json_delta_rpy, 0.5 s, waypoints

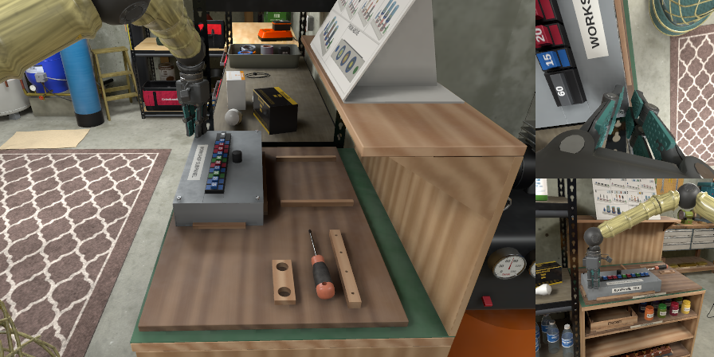R 758 222 98, 0 0 -100, -64 76 0, 16. Camera 471 -844 558, 38 77 -50, 90 -44 1

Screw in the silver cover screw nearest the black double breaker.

{"arm": {"position": {"x": 15.8, "y": -4.5, "z": 0.1}, "rotation": {"roll": -0.1, "pitch": 0.0, "yaw": 60.3}, "grip": 0.13}}
